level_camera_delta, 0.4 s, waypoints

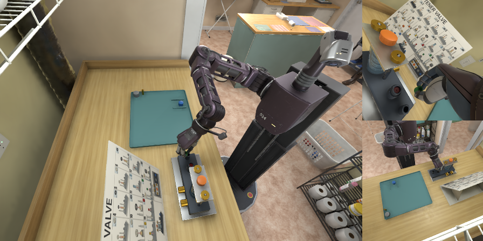R 71 589 340, 0 100 0, -85 0 -53, 9, tips 13 28 104, 20 50 105, 6 50 105, -9 35 47, -18 35 43. Base. Camera 723, 7 76 65, 100 -9 0

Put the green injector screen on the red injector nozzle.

R528525474500507500491t501509497i499496499m500495498r500500500l500500500 B500500500
